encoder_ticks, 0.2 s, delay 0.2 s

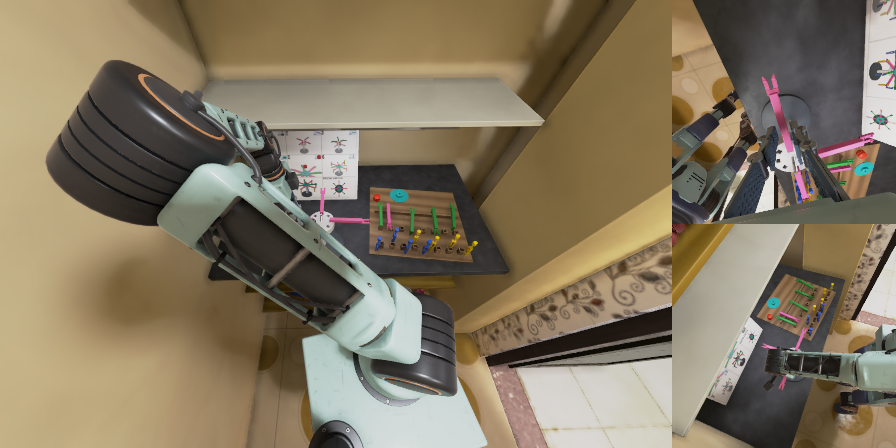R joints -63 44 -54 104 28 56 101, 466 135 188, -4 -21 -98, 98 -21 1, 23. Torso joints 424. Camera -8 118 752, 59 -13 -80, -22 -98 0
1334,2552,1438,3232,2370,2682,3195,23,424

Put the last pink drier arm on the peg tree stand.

1330,2523,1420,3230,2346,2702,3185,16,424
